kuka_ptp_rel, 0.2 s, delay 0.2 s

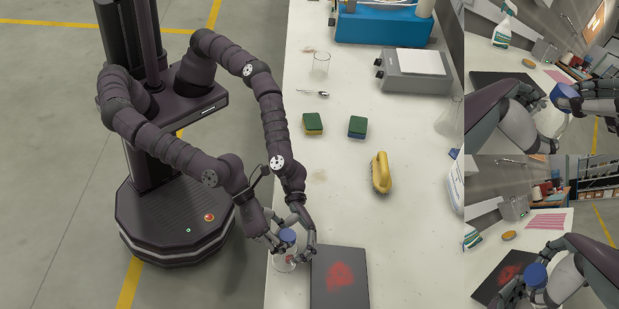R joints 19 60 44 55 94 -33 -85, 884 -124 134, 46 53 -71, 75 -66 -1, 40, tips 14 13 140, 24 67 141, 7 67 140, -9 33 63, -22 33 56. L joints -6 77 23 44 12 3 17, 888 -118 60, 26 -87 -42, -96 -29 0, 62, tips 15 -2 140, 21 -79 141, 4 -79 140, -12 -79 136, -28 -75 121. Torso joints 525. Camera 1389 -689 1209, -56 43 -71, 61 79 -1

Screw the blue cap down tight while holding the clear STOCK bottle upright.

R: PTP_REL {A1 -4.05, A2 1.31, A3 -2.25, A4 -2.11, A5 -1.76, A6 -7.22, A7 7.53}
R: GRIP(24.5)
R: SET_ring({ring_x 0.0, ring_y 0.6, ring_z -1.7})
R: SET_little({little_x 0.0, little_y 0.7, little_z -1.9})
L: PTP_REL {A1 0.01, A2 -0.04, A3 -0.02, A4 0.06, A5 0.02, A6 -0.03, A7 0.00}
L: GRIP(46.5)
